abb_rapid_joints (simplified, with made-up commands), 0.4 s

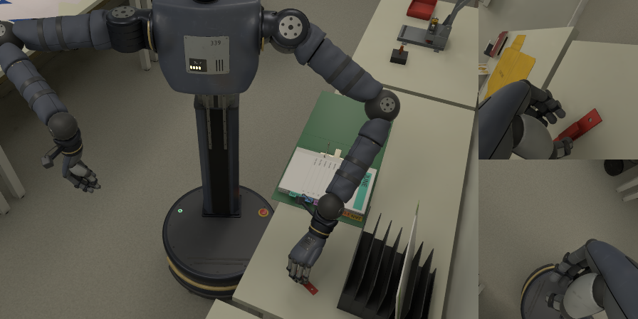R joints 91 86 -118 127 -107 68 -33, 353 -331 961, 13 60 -79, -17 -77 -62, 13, tips 15 33 124, 21 61 126, 4 61 126, -13 62 122, -27 63 109. L joints 44 56 -86 86 53 -14 -5, 515 281 789, 19 10 -98, -66 75 -5, 28, tips 15 -25 124, 21 -68 125, 4 -68 125, -13 -68 122, -27 -70 110. Torso joints 806. Base. Camera 1191 121 1990, -68 -2 -73, -3 100 0
T_ROB_R: MoveAbsJ [90.6,85.6,-117.8,127.1,-106.8,67.6,-33.1], v10, fine, tool0;
T_ROB_R: g_MoveTo 12.8;
T_ROB_R: Set_thumb [15.1,32.9,124.3];
T_ROB_R: Set_index [20.9,60.8,125.6];
T_ROB_R: Set_middle [3.6,60.7,125.7];
T_ROB_R: Set_ring [-12.9,61.6,121.9];
T_ROB_R: Set_little [-27.5,63.2,109.5];
T_ROB_L: MoveAbsJ [44.2,56.0,-86.3,85.9,53.5,-13.6,-5.4], v10, fine, tool0;
T_ROB_L: g_MoveTo 27.6;
T_ROB_L: Set_thumb [14.9,-25.4,123.9];
T_ROB_L: Set_index [21.2,-68.1,125.4];
T_ROB_L: Set_middle [3.6,-67.9,125.0];
T_ROB_L: Set_ring [-12.7,-68.2,121.8];
T_ROB_L: Set_little [-27.0,-70.4,109.5];
Set_torso [806.1];
Set_base [0.0,0.0,0.0];

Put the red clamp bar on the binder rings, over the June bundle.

T_ROB_R: MoveAbsJ [90.6,85.5,-117.8,127.1,-106.8,67.6,-33.1], v10, fine, tool0;
T_ROB_R: g_MoveTo 12.6;
T_ROB_R: Set_thumb [15.3,33.0,124.3];
T_ROB_R: Set_index [21.0,60.5,124.9];
T_ROB_R: Set_middle [3.6,60.5,125.7];
T_ROB_R: Set_ring [-12.8,61.4,121.8];
T_ROB_R: Set_little [-27.6,63.2,109.5];
T_ROB_L: MoveAbsJ [43.3,53.1,-88.0,80.8,54.4,-10.2,-6.8], v80, fine, tool0;
T_ROB_L: g_MoveTo 18.7;
T_ROB_L: Set_thumb [14.9,-29.4,123.9];
T_ROB_L: Set_index [21.2,-63.1,125.4];
T_ROB_L: Set_middle [3.6,-63.9,125.0];
T_ROB_L: Set_ring [-12.7,-61.3,121.9];
T_ROB_L: Set_little [-27.0,-65.4,109.5];
